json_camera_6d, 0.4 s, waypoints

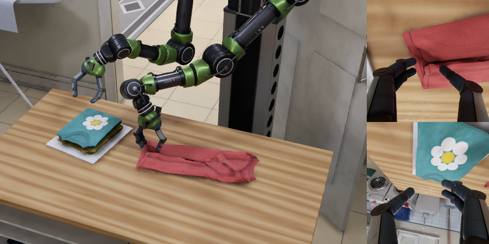R -379 -99 2086, -31 95 5, 95 31 -4, 54, tips 0 -36 145, 12 35 146, -12 35 147. L -122 86 2020, -1 81 58, 88 28 -38, 46, tips 0 32 145, 12 -31 147, -12 -31 147. Base. Camera 1293, 1 -81 -58
{"right": {"position": [-0.379, -0.099, 2.086], "rotation": [0.054, -0.039, 0.998, 0.950, 0.310, -0.039], "gripper": 0.054, "thumb": [0.000, -0.036, 0.145], "index": [0.012, 0.035, 0.146], "middle": [-0.012, 0.035, 0.147]}, "left": {"position": [-0.122, 0.086, 2.020], "rotation": [0.474, -0.510, 0.718, 0.881, 0.282, -0.381], "gripper": 0.046, "thumb": [0.000, 0.032, 0.145], "index": [0.012, -0.031, 0.147], "middle": [-0.012, -0.031, 0.147]}, "base": [0.000, 0.000, 0.000]}

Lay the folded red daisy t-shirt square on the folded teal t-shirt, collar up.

{"right": {"position": [-0.379, -0.099, 2.086], "rotation": [0.053, -0.039, 0.998, 0.950, 0.310, -0.039], "gripper": 0.055, "thumb": [0.000, -0.036, 0.145], "index": [0.012, 0.036, 0.146], "middle": [-0.012, 0.035, 0.146]}, "left": {"position": [-0.123, 0.110, 2.036], "rotation": [0.474, -0.510, 0.718, 0.881, 0.282, -0.381], "gripper": 0.046, "thumb": [0.000, 0.032, 0.145], "index": [0.012, -0.032, 0.146], "middle": [-0.012, -0.031, 0.146]}, "base": [0.000, 0.000, 0.000]}
